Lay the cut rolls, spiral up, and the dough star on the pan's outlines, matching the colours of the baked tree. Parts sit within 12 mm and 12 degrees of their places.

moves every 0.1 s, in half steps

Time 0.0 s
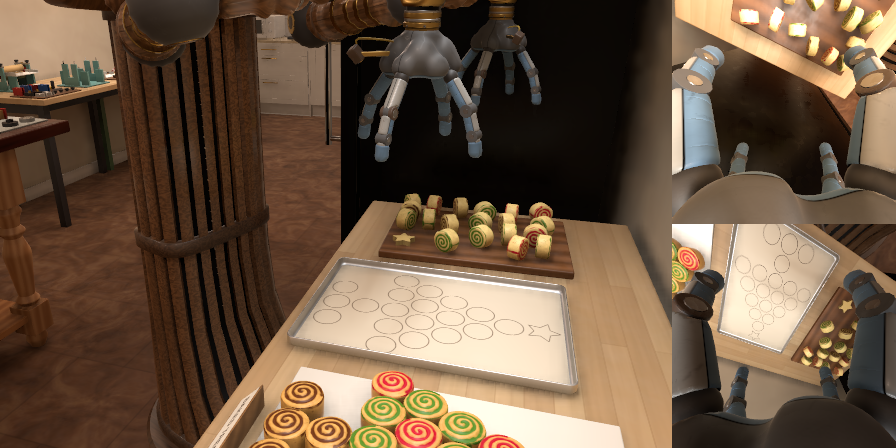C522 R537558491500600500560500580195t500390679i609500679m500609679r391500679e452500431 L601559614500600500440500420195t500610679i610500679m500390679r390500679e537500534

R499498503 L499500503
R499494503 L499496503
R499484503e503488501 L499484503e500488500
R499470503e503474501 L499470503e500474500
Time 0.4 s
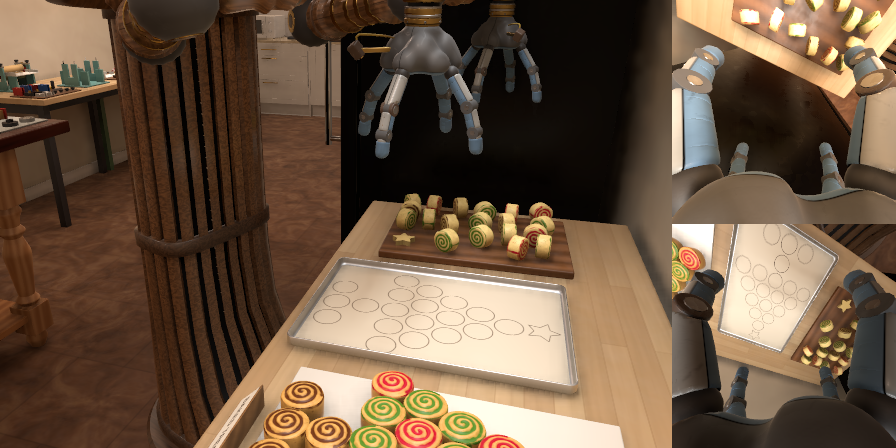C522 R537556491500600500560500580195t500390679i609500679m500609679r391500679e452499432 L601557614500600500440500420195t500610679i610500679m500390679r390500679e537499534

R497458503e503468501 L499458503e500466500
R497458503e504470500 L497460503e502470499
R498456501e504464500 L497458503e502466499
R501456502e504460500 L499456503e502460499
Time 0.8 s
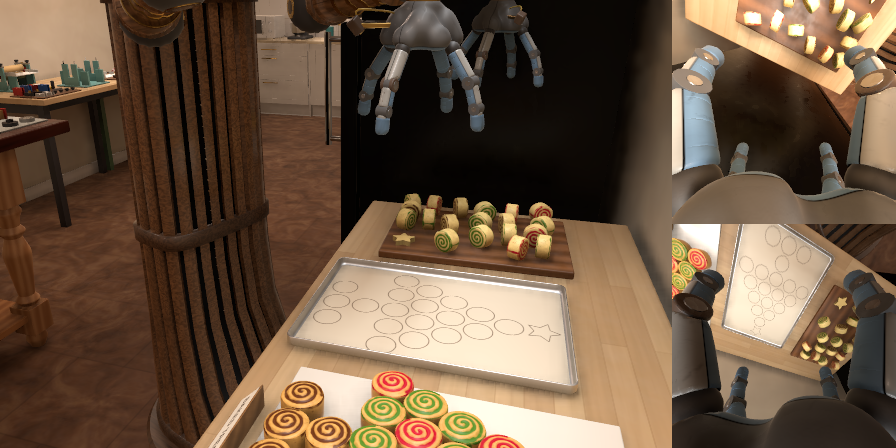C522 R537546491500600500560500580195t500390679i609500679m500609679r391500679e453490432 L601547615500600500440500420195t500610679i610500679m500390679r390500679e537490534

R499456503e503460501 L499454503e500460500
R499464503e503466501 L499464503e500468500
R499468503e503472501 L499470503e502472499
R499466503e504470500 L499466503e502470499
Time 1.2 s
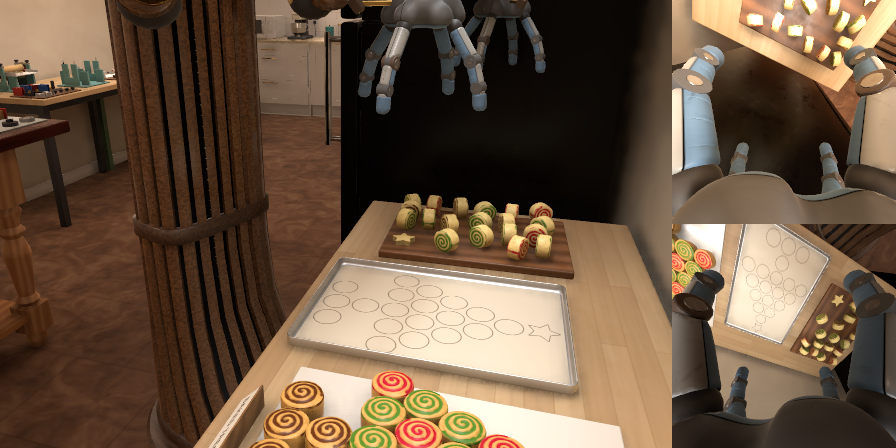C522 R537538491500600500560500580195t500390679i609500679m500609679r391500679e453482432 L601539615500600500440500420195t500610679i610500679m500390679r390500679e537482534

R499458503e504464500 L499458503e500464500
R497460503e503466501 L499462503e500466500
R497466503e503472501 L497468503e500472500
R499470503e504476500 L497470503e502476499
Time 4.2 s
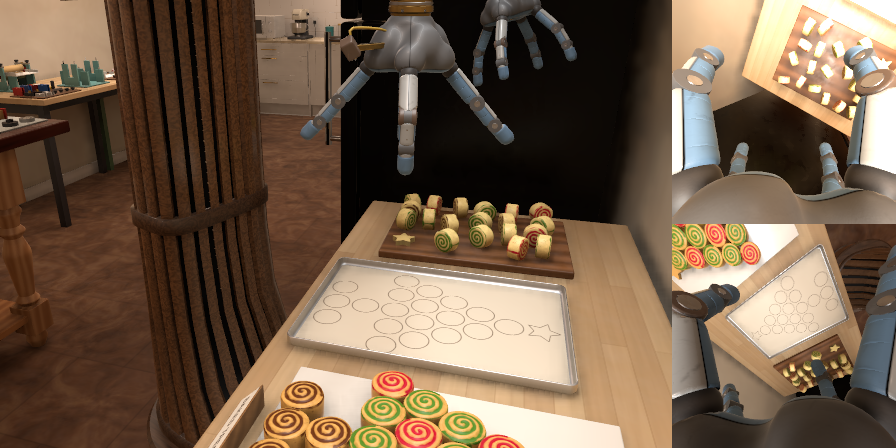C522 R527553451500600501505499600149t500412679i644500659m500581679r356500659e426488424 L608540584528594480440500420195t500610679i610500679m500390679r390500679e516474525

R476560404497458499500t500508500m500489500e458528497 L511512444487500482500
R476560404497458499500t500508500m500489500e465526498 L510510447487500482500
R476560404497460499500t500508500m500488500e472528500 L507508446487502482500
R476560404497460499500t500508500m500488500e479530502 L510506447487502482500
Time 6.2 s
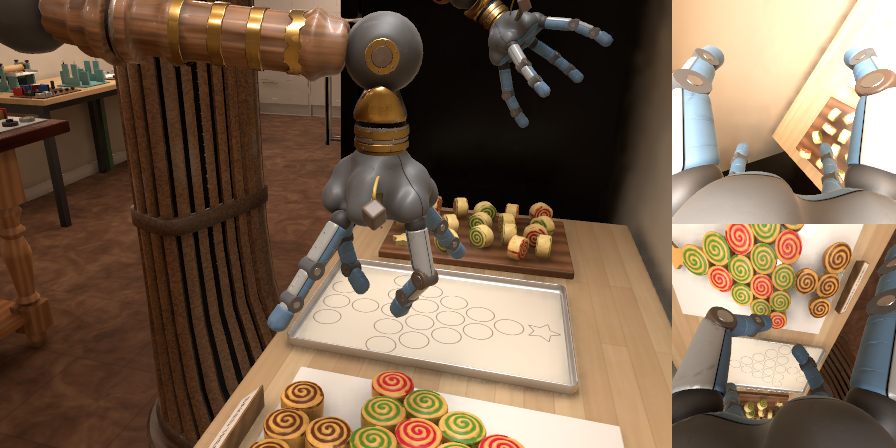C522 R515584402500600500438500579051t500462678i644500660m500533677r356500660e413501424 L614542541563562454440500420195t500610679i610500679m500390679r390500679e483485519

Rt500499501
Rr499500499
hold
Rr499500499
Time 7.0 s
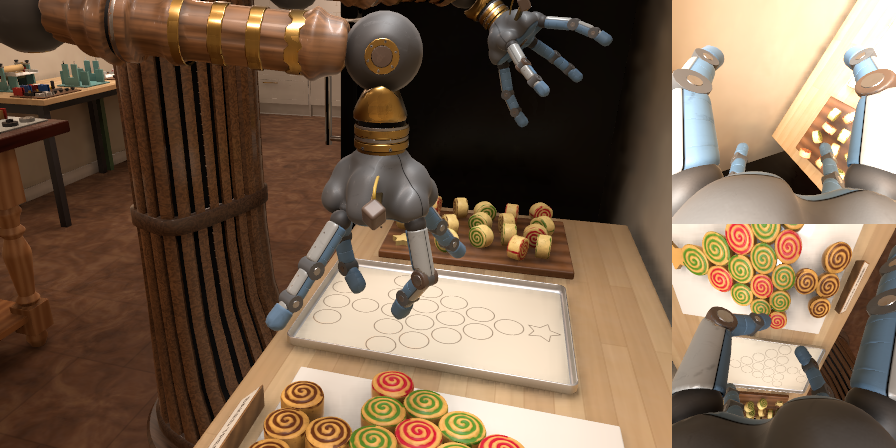C522 R515584402500600500438500579057t500461679i645500659m500538679r356500660e413501424 L614541541563563454440500420195t500610679i610500679m500390679r390500679e482495520

Le498582511
Le499580513
Le500580517
Le502580521
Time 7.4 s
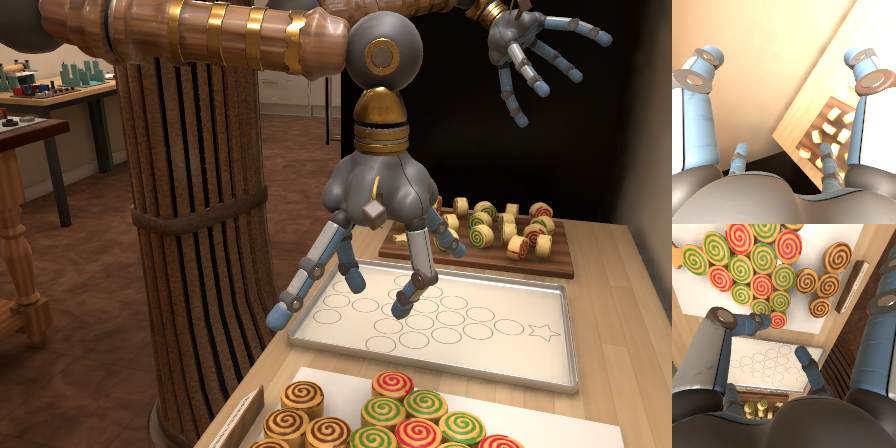C522 R515584402500600500438500579057t500461679i645500659m500538679r356500660e413501424 L614541541563563454441500420195t500610679i610500679m500390679r390500679e481512523

Le505578524
L500500504497502499500e507576525
Le511574528
Le510574531
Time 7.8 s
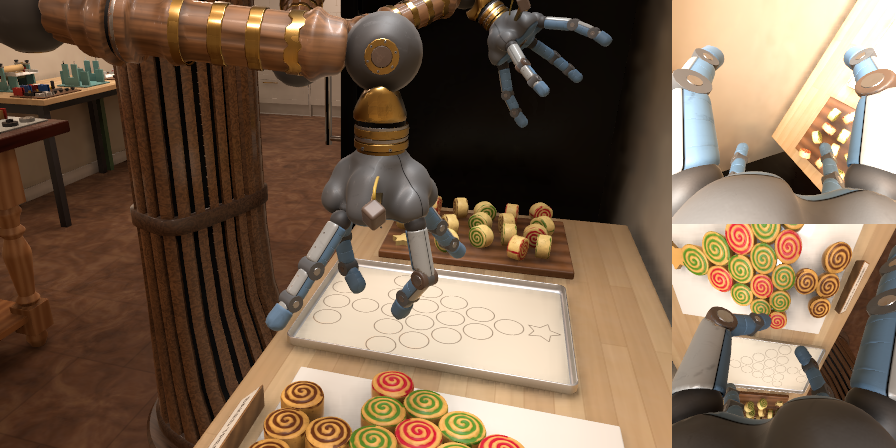C522 R515584402500600500438500579057t500461679i645500659m500538679r356500660e413501424 L614541541563562453440500420195t500610679i610500679m500390679r390500679e483529528

Le513572534
Le514568535
Le514566537
Le518564540
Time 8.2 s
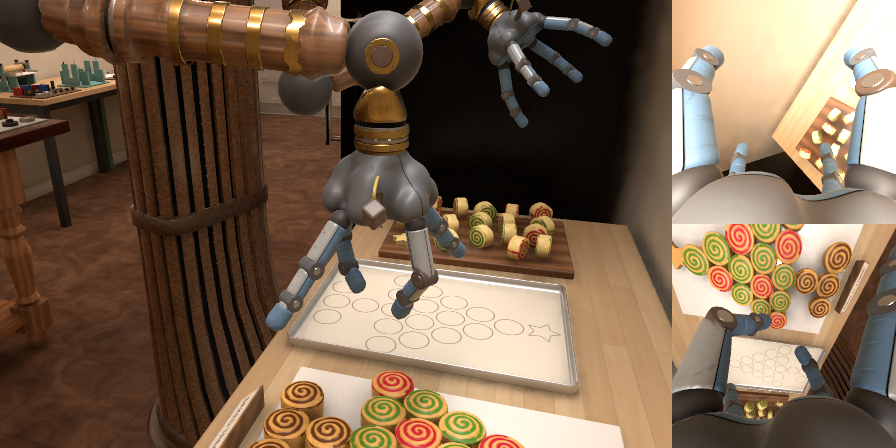C522 R515584402500600500438500579057t500461679i645500659m500538679r356500660e413501424 L614541541563562453440500420195t500610679i610500679m500390679r390500679e486544536

Le518562542
L501498504e521558543
Le523554543
Le521552543
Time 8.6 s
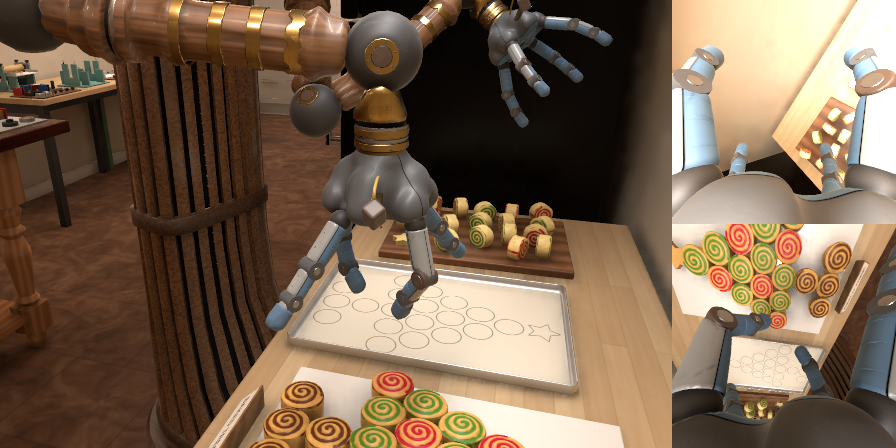C522 R515584402500600500438500579057t500461679i645500659m500538679r356500660e413501424 L614541541563562453440500420195t500610679i610500679m500390679r390500679e490557546

Le522550545
Le524546546
Le524544546
Le524540546
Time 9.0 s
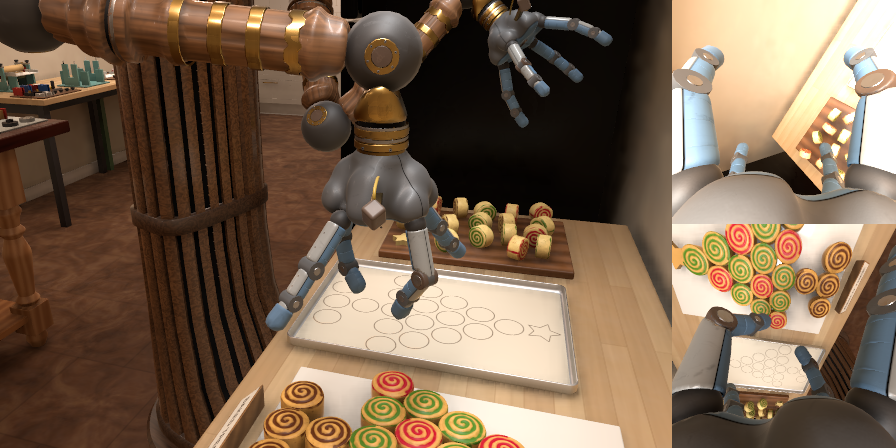C522 R515584402500600500438500579057t500461679i645500659m500538679r356500660e413501424 L614541541563562453440500420195t500610679i610500679m500390679r390500679e496567556

Le526536546
Le526534546
Le525530544
Le525526542
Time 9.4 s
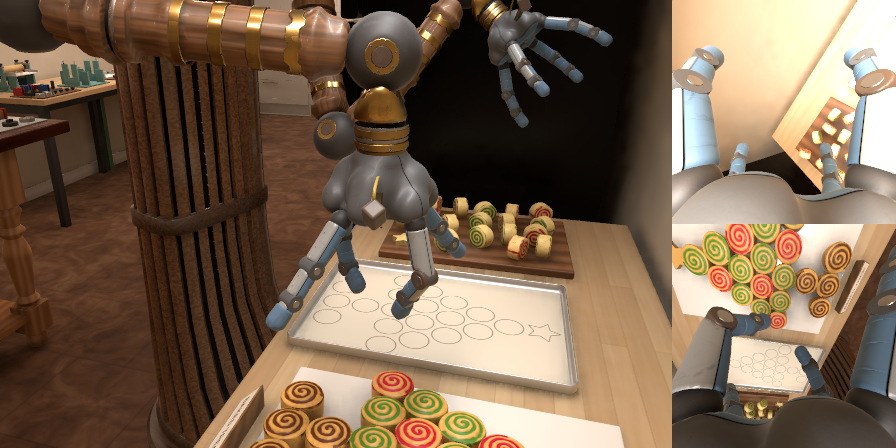C522 R515584402500600500438500579057t500461679i645500659m500538679r356500660e413501424 L614541541563562453440500420195t500610679i610500679m500390679r390500679e503576569

Le525524542
Le524522540
Le523520538
Le523518538
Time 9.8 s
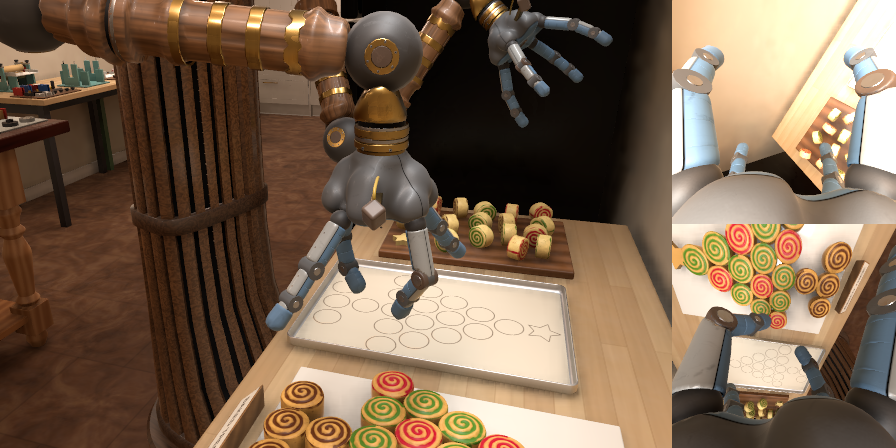C522 R515584402500600500438500579057t500461679i645500659m500538679r356500660e413501424 L614541541563562453440500420195t500610679i610500679m500390679r390500679e507580575

Le522516536
Le522514535
Le519512533
Le518510531
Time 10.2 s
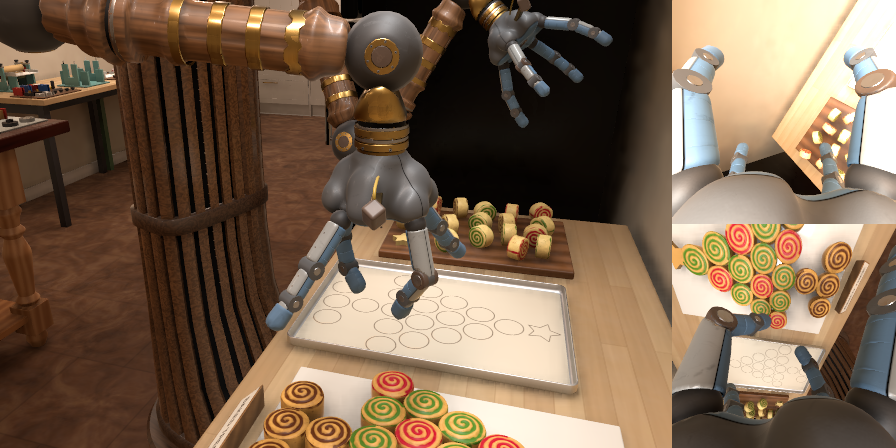C522 R515584402500600500438500579057t500461679i645500659m500538679r356500660e413501424 L614541541563562453440500420195t500610679i610500679m500390679r390500679e511583583

Le520510531
hold
Le506502510
hold
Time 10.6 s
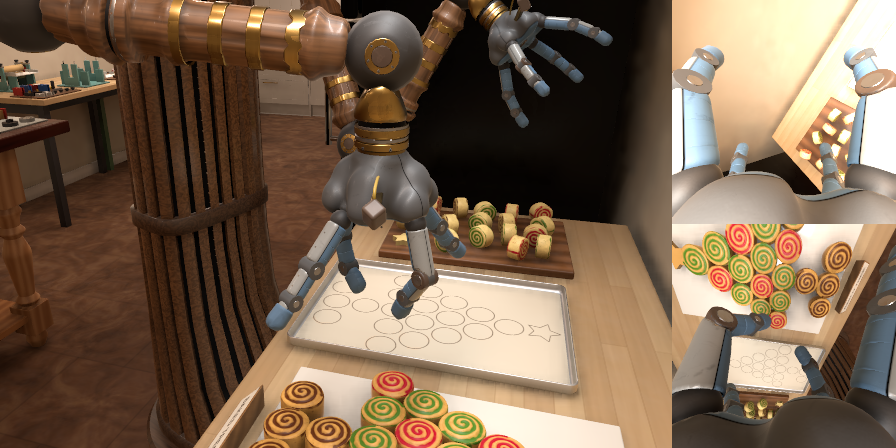C522 R515584402500600500438500579057t500461679i645500659m500538679r356500660e413501424 L614541541563562453440500420195t500610679i610500679m500390679r390500679e514584588

hold
R500498504
B495498500
B483494500
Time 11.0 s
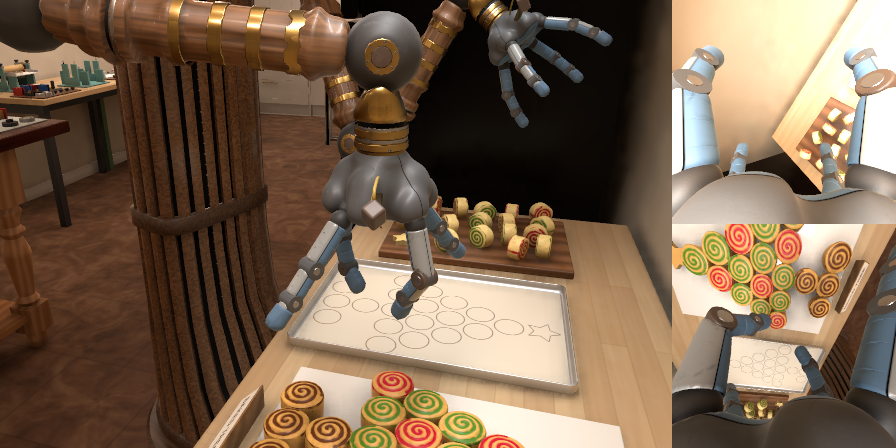C522 R515585402500600500438500579057t500461679i645500659m500538679r356500660e412501424 L614542541563562453440500420195t500610679i610500679m500390679r390500679e514584589

B469489500
L486492508 B458485500
B453482499
B455483499
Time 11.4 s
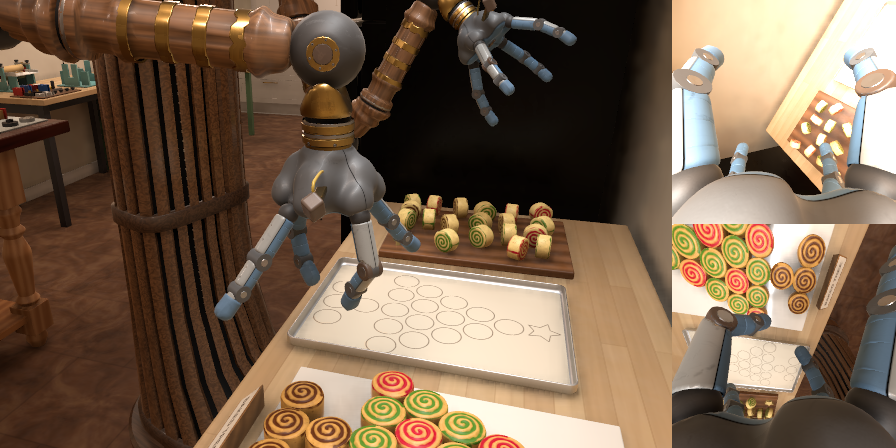C522 R497584408500600500438500579057t500461679i645500659m500538679r356500660e394501429 L596541547563562453440500420195t500610679i610500679m500390679r390500679e496585594

B463487500
B477492500
hold
hold
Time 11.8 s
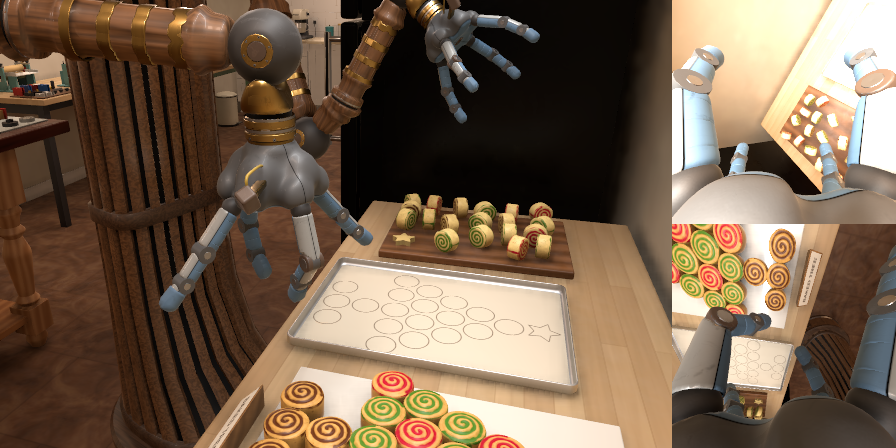C522 R484584411501600500439501579057t500462679i645500659m500538679r356500660e384501433 L584541550563562453440500420195t500610679i610500679m500390679r390500679e485584597

hold
hold
hold
hold
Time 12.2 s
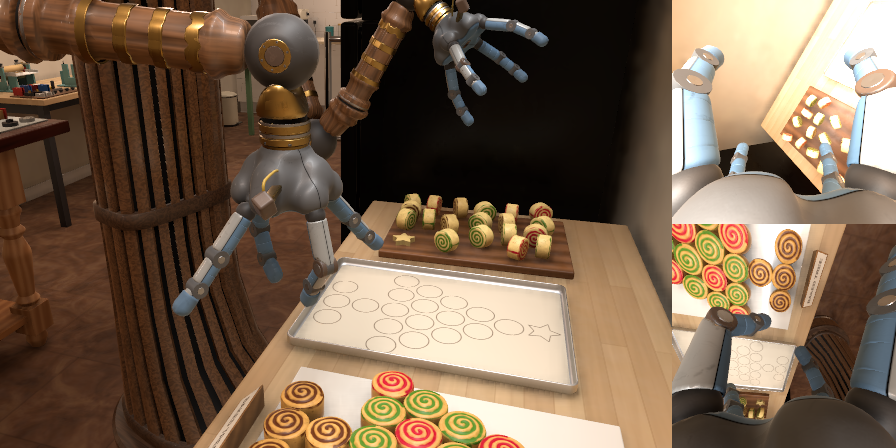C522 R487585410500600500438500579057t500462679i645500659m500538679r356500660e384501433 L586542550563562453440500420195t500610679i610500679m500390679r390500679e486584597

hold
hold
hold
hold
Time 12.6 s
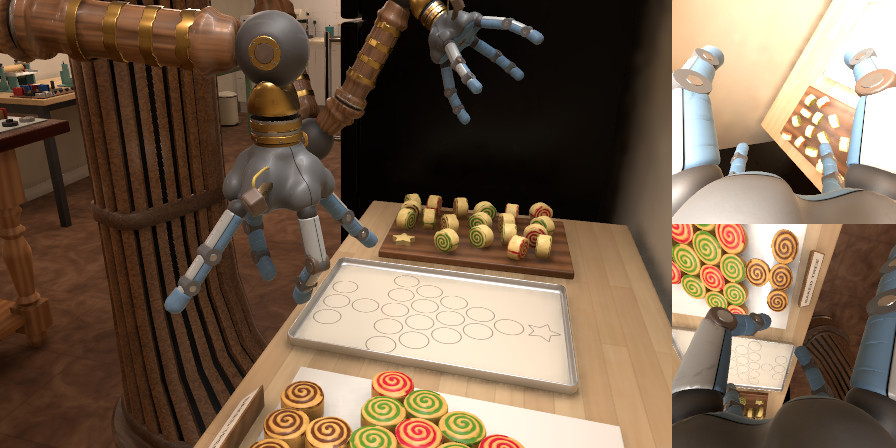C522 R486584410501600500439500579057t500461679i645500659m500538679r356500660e384501433 L585542550563562453440500420195t500610679i610500679m500390679r390500679e485584597

L484506491501506502500
L461514476501512502500
L443526462501520504500
L430536456502524506500
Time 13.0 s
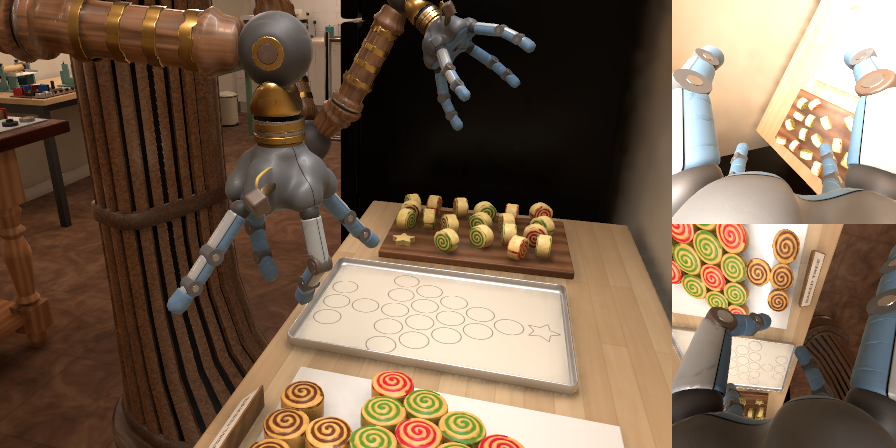C522 R486584410500600500439500579057t500462679i645500659m500538679r356500660e384501433 L578545544557564448433499426195t500610679i610500679m500390679r390500679e482586599

L423542455503526507500
L421544457503528507500
L419544463502528510500
L418544470502526510500
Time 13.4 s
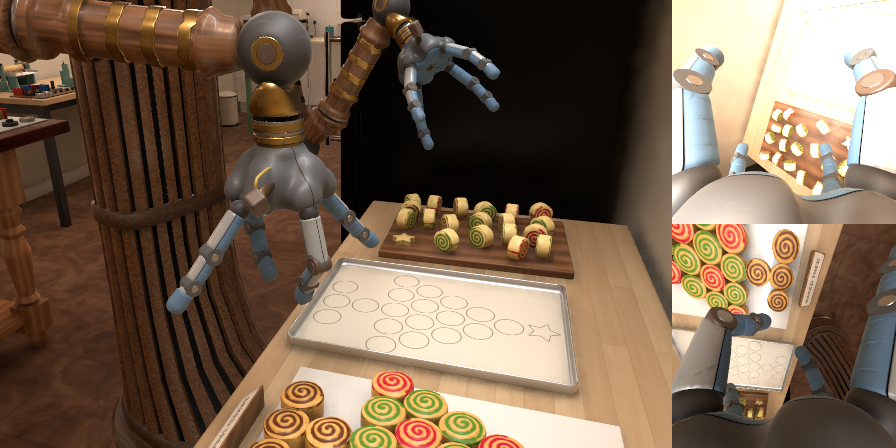C522 R486584410500600500439500579057t500461679i645500659m500538679r356500660e384501433 L560555533542568440420497441195t500610679i610500679m500390679r390500679e475590607

L415544475504526509500
L413546480506526510500
L411546485506524510500
L413546491504524511500
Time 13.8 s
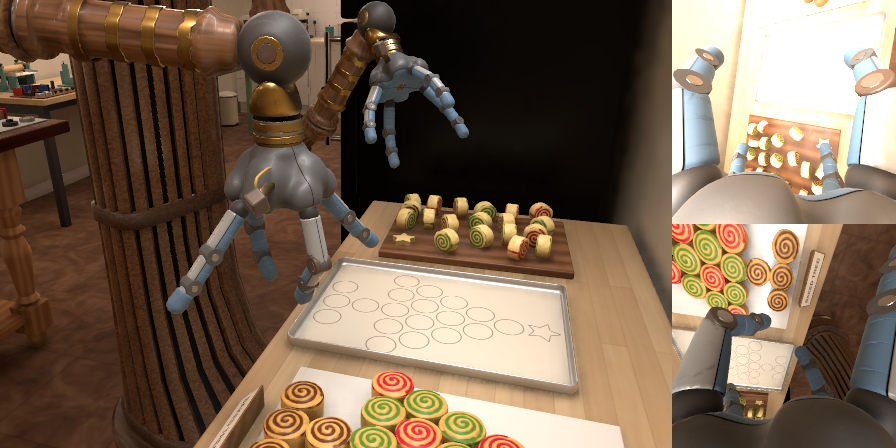C522 R486584410500600500439500579057t500462679i645500659m500538679r356500660e384501433 L540566528526573436410493456195t500610679i610500679m500390679r390500679e469594616

L413546497505524513500
L411548502507524512500
L410548507507524512500
L413548512507524512500
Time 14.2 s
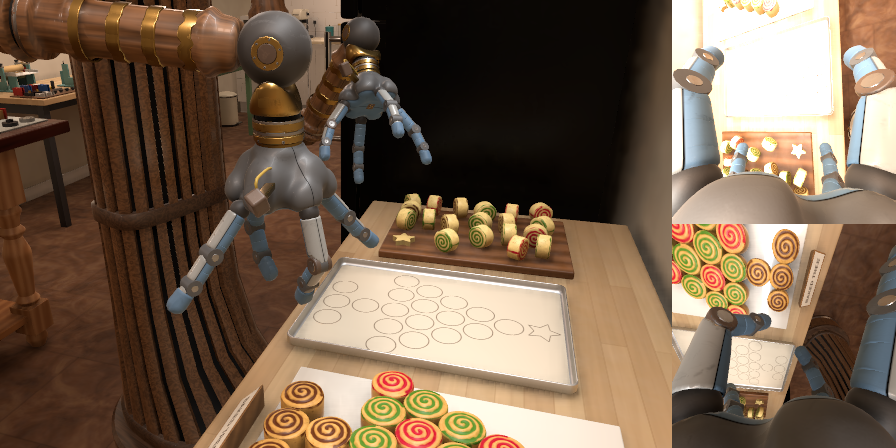C522 R486584410500600500439500579057t500461679i645500659m500538679r356500660e384501433 L519577527508577437405487472195t500610679i610500679m500390679r390500679e464596627

L413548519509522512500
L414548522509522513500
L416546528509520513500
L419548533511520513500
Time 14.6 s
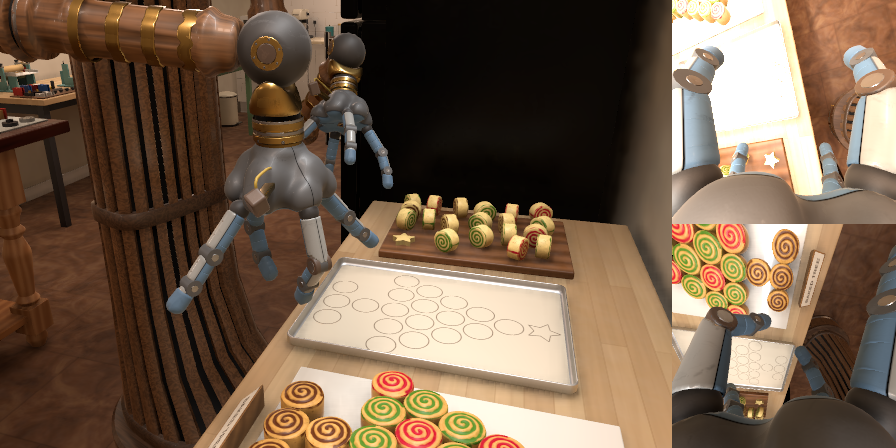C522 R486584410500600500439500579057t500461679i645500659m500538679r356500660e384501433 L499588532491581442403480487195t500610679i610500679m500390679r390500679e460597639

L419548540511520513500
L423550545511518513500
L427550550513516512500
L431552554515516511500e496494555
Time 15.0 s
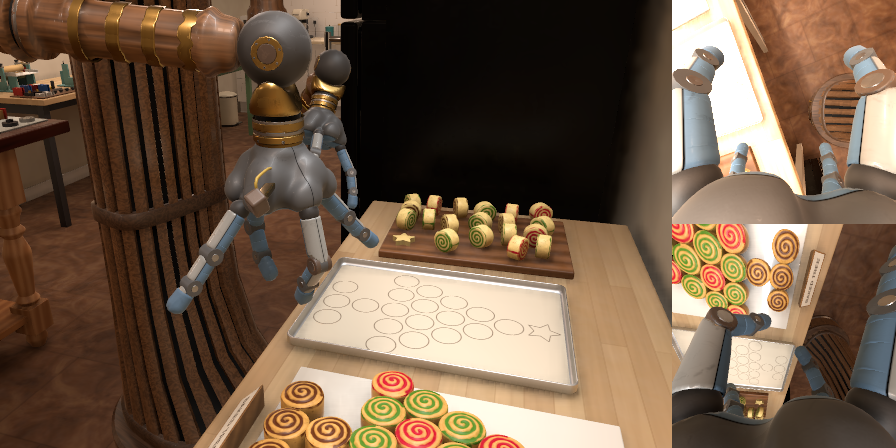C522 R486584410500600500439500579057t500462679i645500659m500538679r356500660e384501433 L481599542477585452404472498195t500610679i610500679m500390679r390500679e456597652

L437554559515514511500
L443556563517512511500
L449558567516510509500
L456560570516508509500
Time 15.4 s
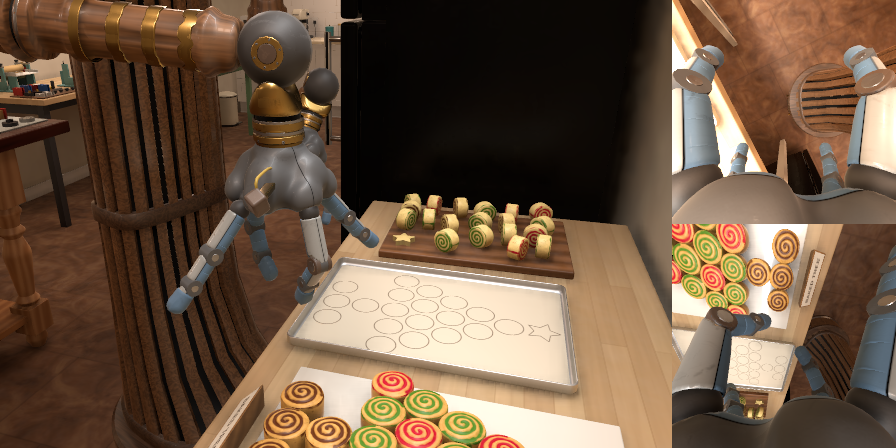C522 R486584410500600500439500579057t500462679i645500659m500538679r356500660e384501433 L467614557466588467407464503195t500610679i610500679m500390679r390500679e454593671

L465564571517506506500
L472568573519502504500
L483570573518500502500e496480557
L493572571517498500500e497478553
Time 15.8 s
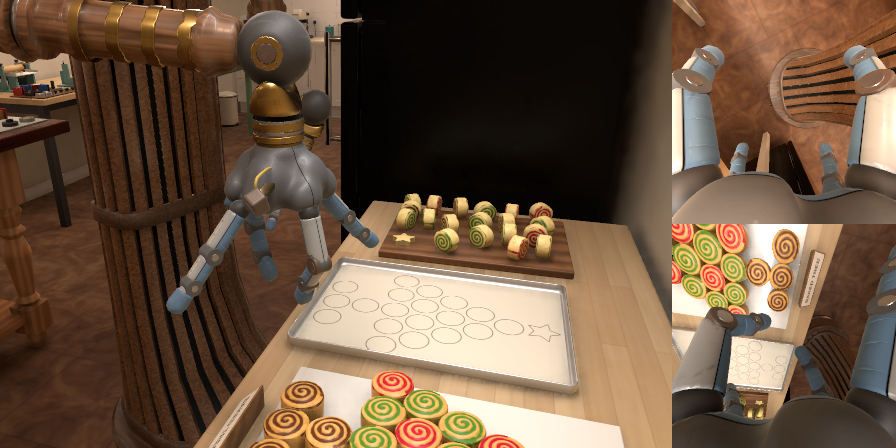C522 R486584410500600500439500579057t500461679i645500659m500538679r356500660e384501433 L462627572463590478407462500195t500610679i610500679m500390679r390500679e452589682

L501576568516496498500e495478547
L506578566516492496500e491480544
L512578566515492494500e492480540
L516578564512492493500e490480536
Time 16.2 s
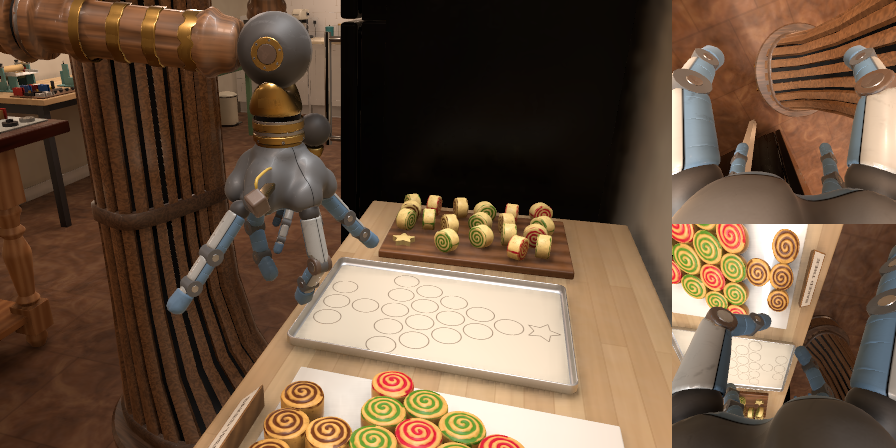C522 R486584410500600500439500579057t500462679i645500659m500538679r356500660e384501433 L463645586466593488407465490195t500610679i610500679m500390679r390500679e450584693

L519580561512490491500e491480531
L521580560511490489500e490482530
L522578562509490490500e489484526
R499498503 L522580562509490490500e488484524
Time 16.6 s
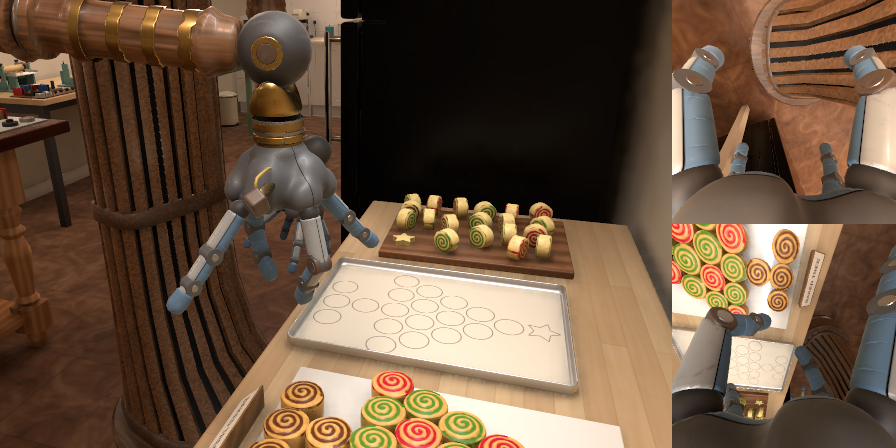C522 R486584410500600500439500579057t500462679i645500659m500538679r356500660e384501433 L469666602474596494406473479195t500610679i610500679m500390679r390500679e447579701

L520580563508490488500e489484521
L516578564508490488500e488486520
L515578563506490489500e488488518
L512578564505492490500e486488514
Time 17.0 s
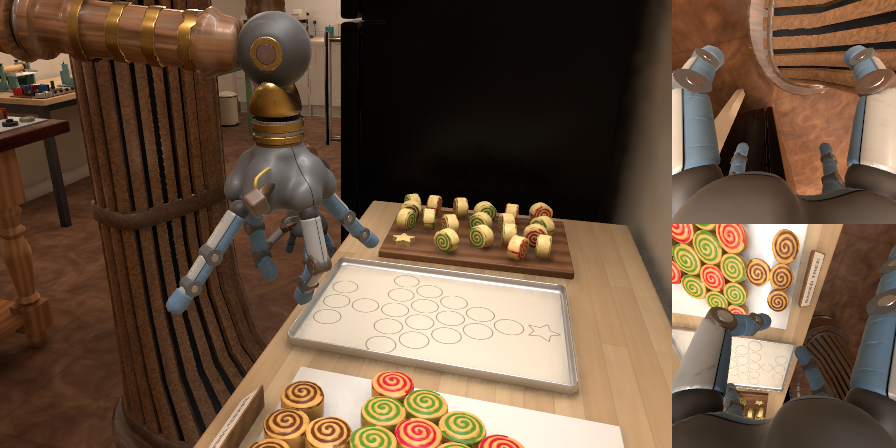C522 R486584410500600500439500579057t500462679i645500659m500538679r356500660e384501433 L473682614481598498406481472195t500610679i610500679m500390679r390500679e445577704

L508578565504492488500e483488513
L504578567504492488500e483490511
L497578570505492490500e482492509
L492576567503492490500e481492507
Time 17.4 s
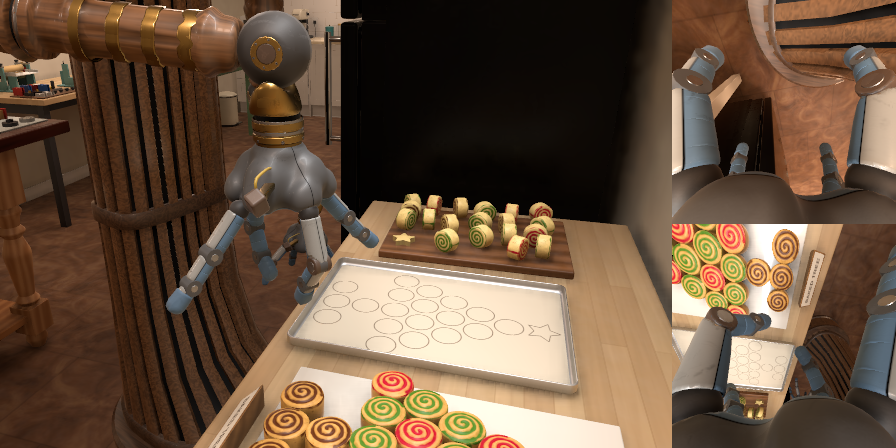C522 R486584410500600500439500579057t500461679i645500659m500538679r356500660e384501433 L474700629488599501407489465195t500610679i610500679m500390679r390500679e441575707

L485576568500492489500e481492505
L479576568500494489500e479494502
L470574567501494491500e476496499
L464568563499494492500e475498497
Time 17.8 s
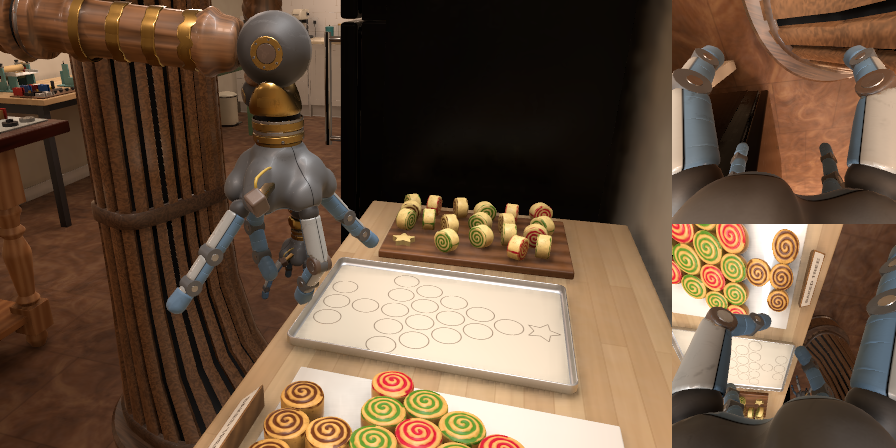C522 R486584410500600500439500579057t500462679i645500659m500538679r356500660e384501433 L470717643495600501408496460195t500610679i610500679m500390679r390500679e437573707

L463558555500496494500e476498494
L465546543498496494500e480500493
L474530527499496496500e485500495
L484518519499498498500
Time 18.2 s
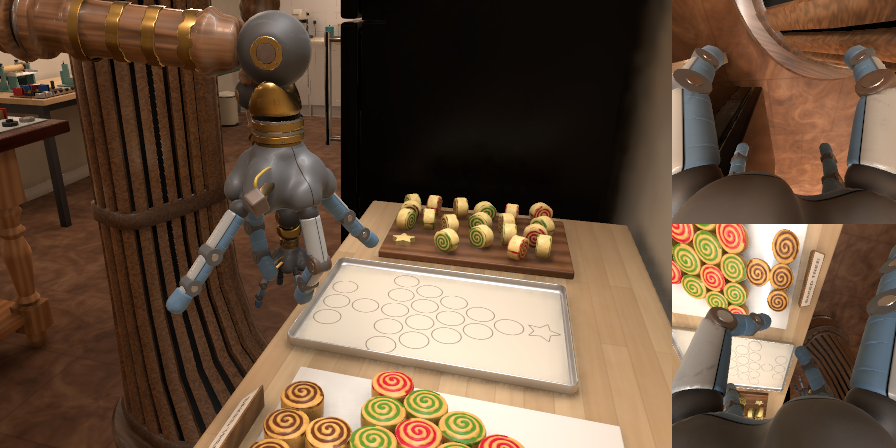C522 R486584410500600500439500579057t500462679i645500659m500538679r356500660e385501433 L462728653499600501410500457195t500610679i610500679m500390679r390500679e432573706

L491508510
hold
hold
L500500500
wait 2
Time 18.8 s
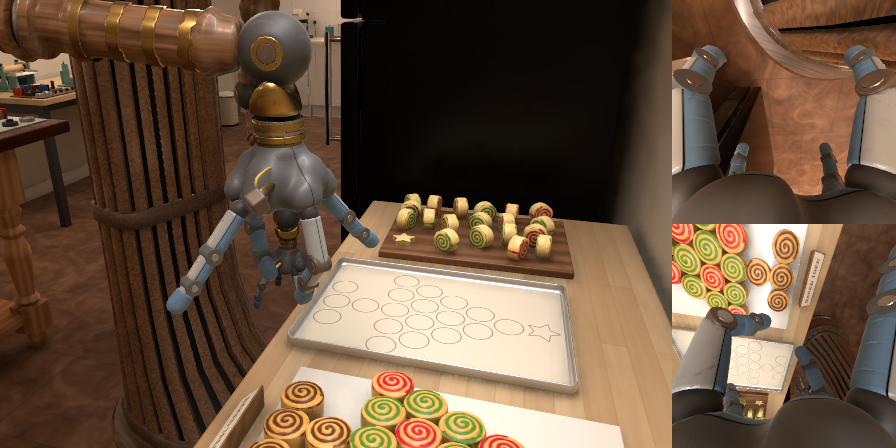C522 R486584410500600500439500579057t500462679i645500659m500538679r356500660e385501433 L461729654500600500410500457195t500610679i610500679m500390679r390500679e432573706

L500502500
hold
hold
hold
B501500503
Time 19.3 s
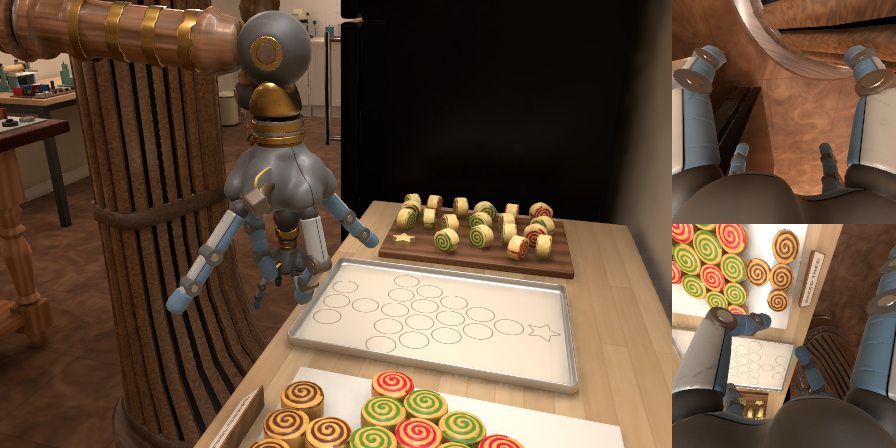C522 R486584410500600500439500579057t500462679i645500659m500538679r356500660e385501433 L461729654500600500410500457195t500610679i610500679m500390679r390500679e432573705

B507500514
B515500530
B523500544
B529500555
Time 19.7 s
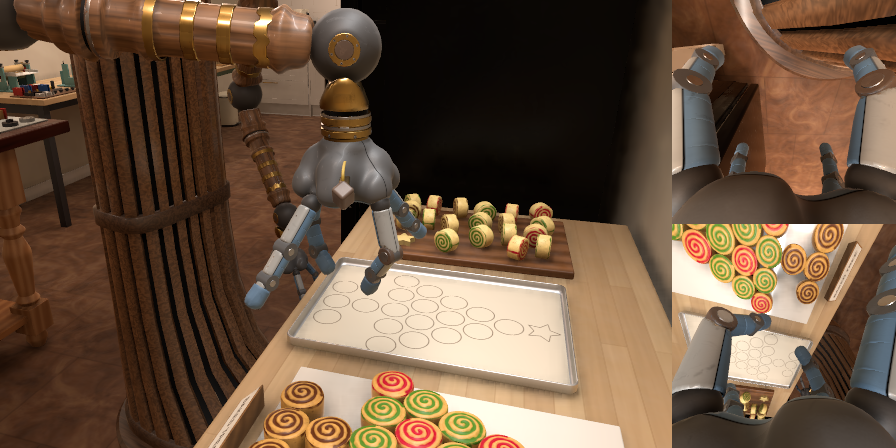C522 R511584416501600500431501572057t500462679i645500659m500538679r356500660e404501428 L462729655500600500415500448195t500610679i610500679m500390679r390500679e428573704

B533500563
B534501568
B534502568
B533501565
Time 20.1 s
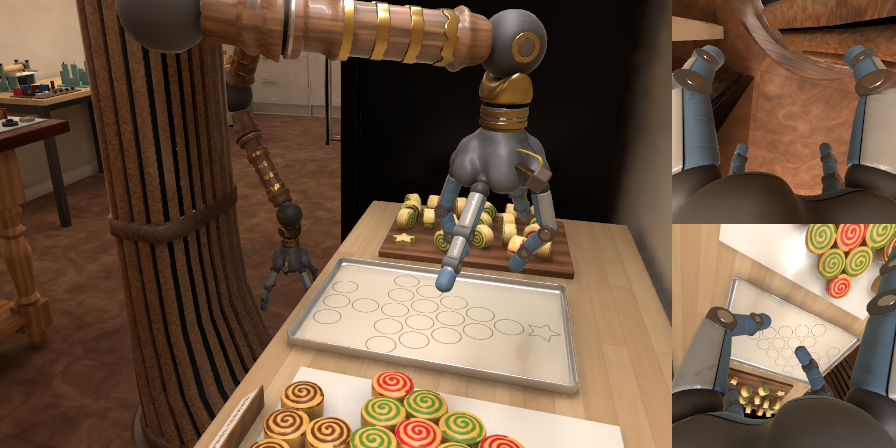C522 R562585434500600500417500556057t500461679i645500659m500538679r356500660e452501424 L463729658499600500427500431195t500610679i610500679m500390679r390500679e420573699

B529501558
B523501547
B517500534
B509499520
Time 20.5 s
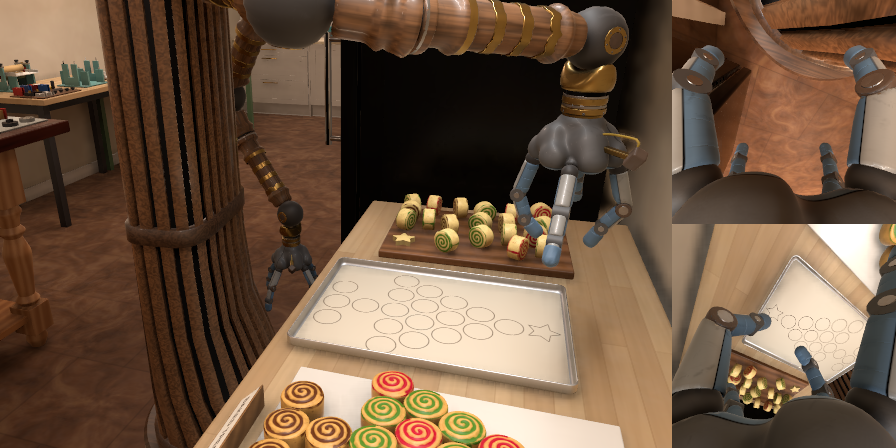C522 R591584451500600500411500545057t500461679i645500659m500538679r356500660e487501427 L464729660499600500437500422195t500610679i610500679m500390679r390500679e414573694

hold
hold
hold
hold
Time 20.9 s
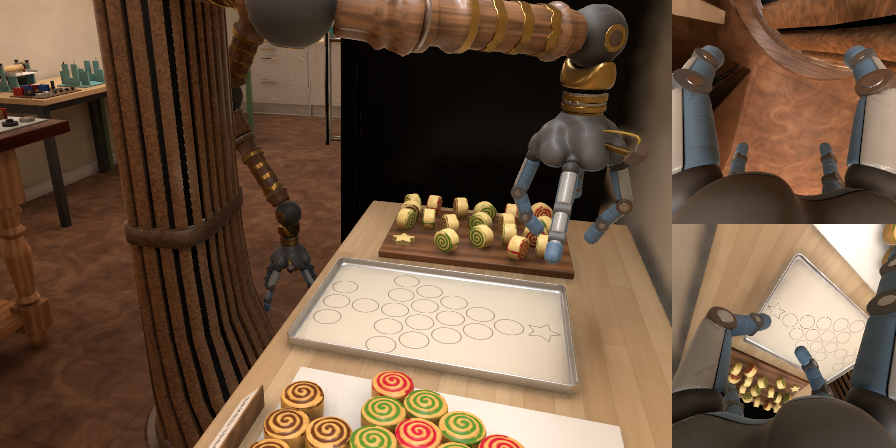C522 R590584451501600500410500544057t500462679i645500659m500538679r356500660e489501427 L462729660500600500437500422195t500610679i610500679m500390679r390500679e414573693

hold
hold
hold
hold
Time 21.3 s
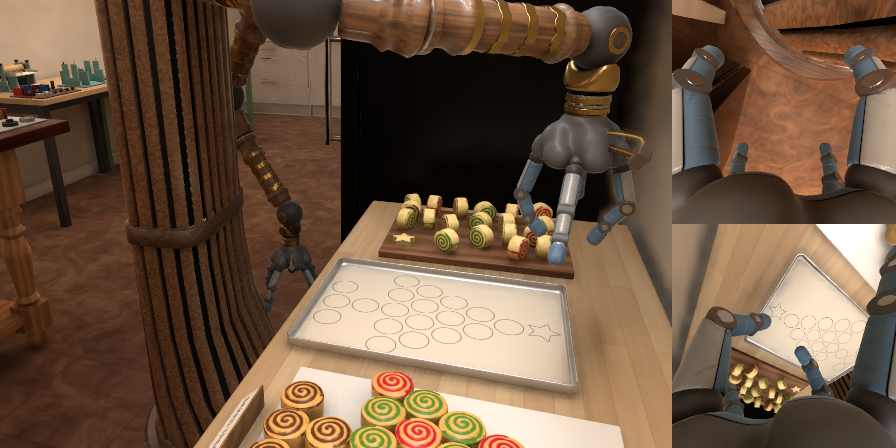C522 R591584451500600500410500544057t500462679i645500659m500538679r356500660e490501427 L463729660499600500437500422195t500610679i610500679m500390679r390500679e414573693

hold
hold
E493501
E472505
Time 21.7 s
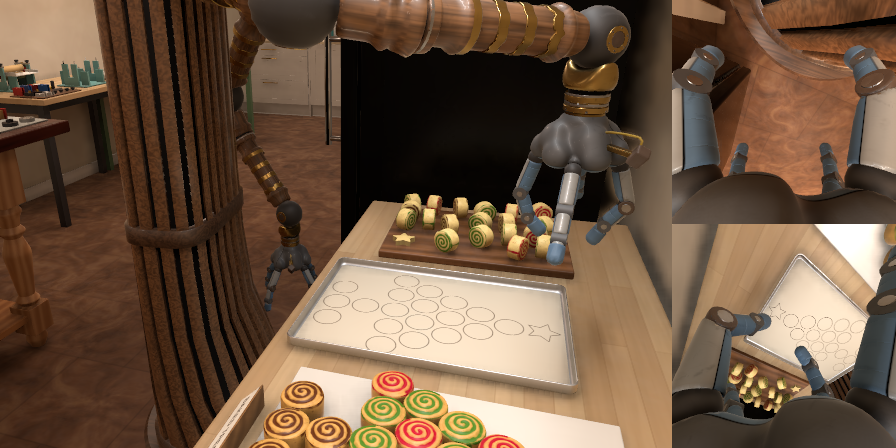C522 R591584451500600500410500544057t500462679i645500659m500538679r356500660e490501427 L463729660499600500437500422195t500610679i610500679m500390679r390500679e414573693

E440511
E407516
E383520
E375522
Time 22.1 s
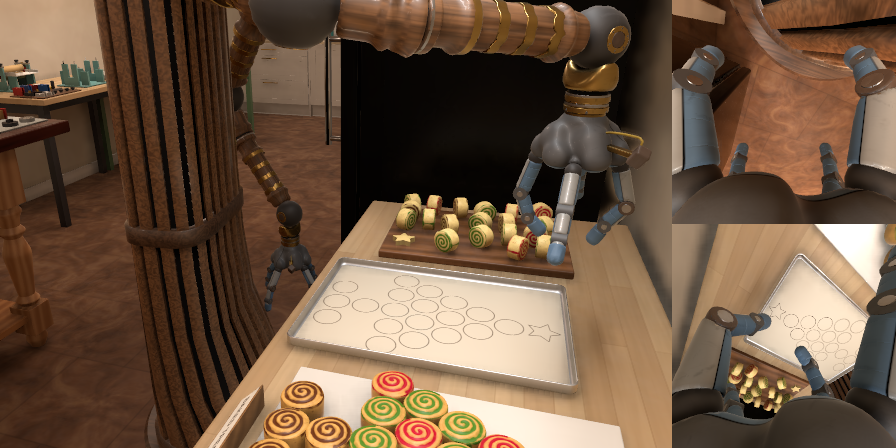C522 R591584451500600500410500544057t500462679i645500659m500538679r356500660e490501427 L463729660499600500437500422195t500610679i610500679m500390679r390500679e414573693

E384521
E409516
E445510
hold
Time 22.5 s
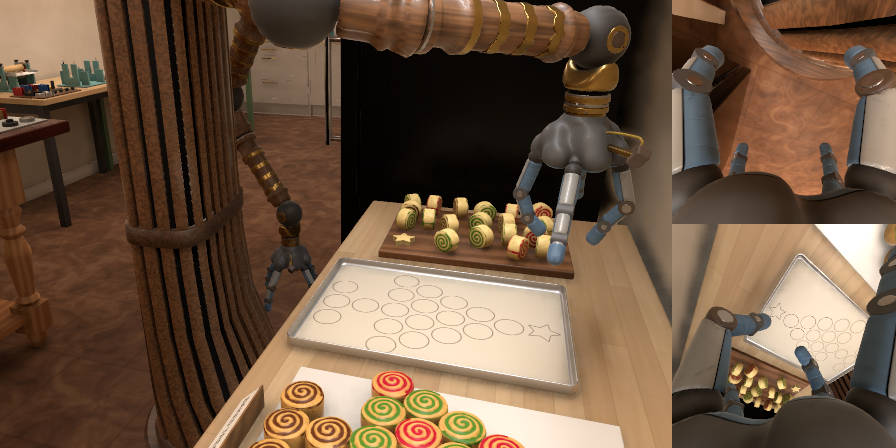C522 R591584451500600500410500544057t500462679i645500659m500538679r356500660e490501427 L463729660499600500437500422195t500610679i610500679m500390679r390500679e414573693

hold
hold
hold
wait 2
R497502521500504500500
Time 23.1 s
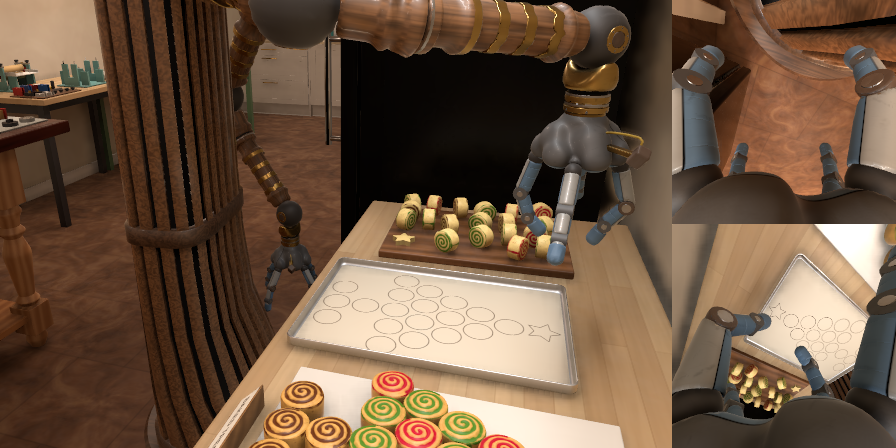C522 R591584451500600500410500544057t500462679i645500659m500538679r356500660e490501427 L463729660499600500437500422195t500610679i610500679m500390679r390500679e414573693

R496506544499510501500
R493512573497516500500
R492518599497520500500e530516519
R491522613499524501500e538518525
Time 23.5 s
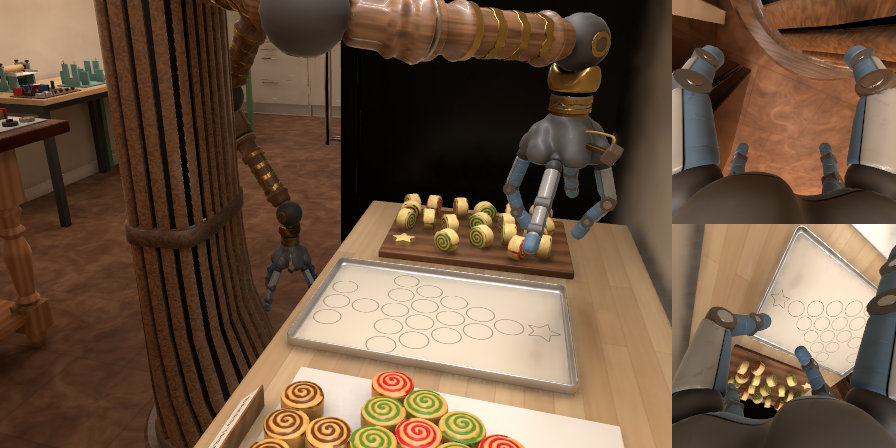C522 R590588466500600499416501554057t500462679i645500659m500538679r356500660e493504430 L463729660499600500437500422195t500610679i610500679m500390679r390500679e414573693

R492522617499526501500e542522529
R491522618497526503500e548524535
R491522618497526503500e553524541
R491524618500526503500e553524544
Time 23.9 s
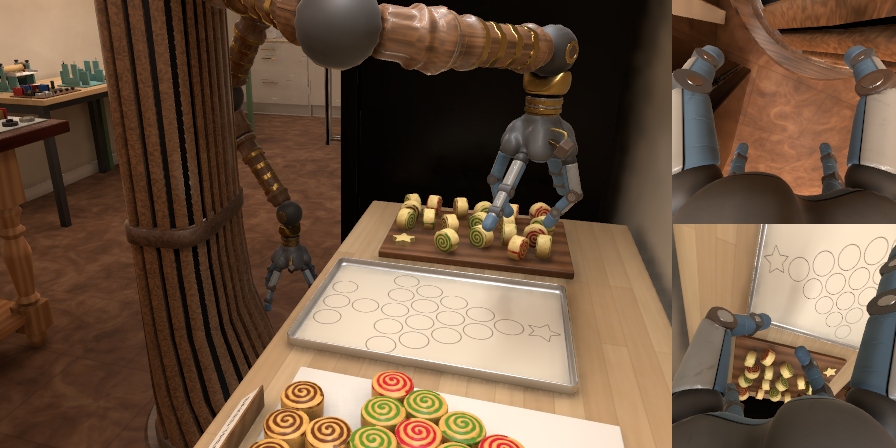C522 R588593492498600497429501571057t500462679i645500659m500538679r356500660e504509437 L463729660499600500437500422195t500610679i610500679m500390679r390500679e414573693

R489524617500526503500
R489522617500526503500
R489522617499526501500
R491522616499526501500e553526562
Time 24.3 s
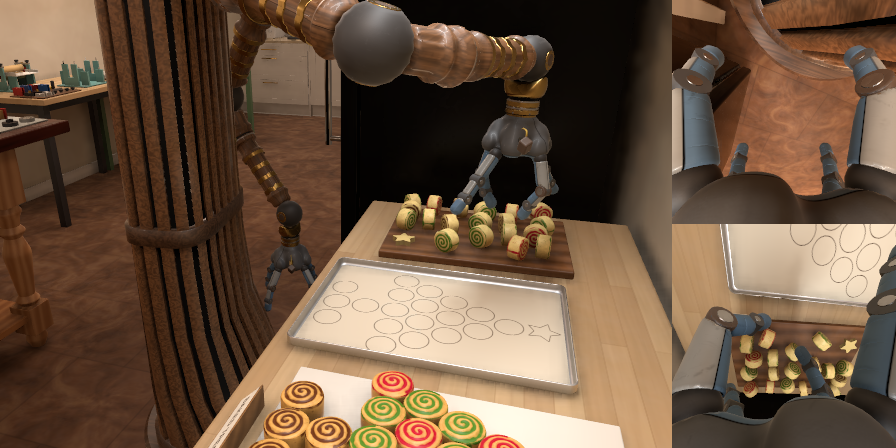C522 R586599521495600496447501585057t500462679i645500659m500538679r356500660e518517452 L463729660499600500437500422195t500610679i610500679m500390679r390500679e414573693

R491522616500526503500e553526568
R491522616500526503500e550528571
R489524617500524503500e547530576
R491524616500524503500e544530579
